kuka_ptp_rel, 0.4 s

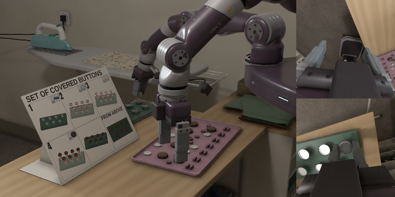R joints 67 87 -2 42 4 36 -12, 314 -756 855, 15 -24 -96, -85 -53 0, 33. L joints 0 38 16 77 0 50 0, 535 191 1040, 0 0 -100, 0 -100 0, 94. Torso joints 797. Base. Camera 910 1104 1503, -31 -89 -33, -95 33 0

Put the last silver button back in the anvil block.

R: PTP_REL {A1 0.02, A2 0.05, A3 0.02, A4 -0.02, A5 0.01, A6 -0.04, A7 -0.04}
R: GRIP(25.1)
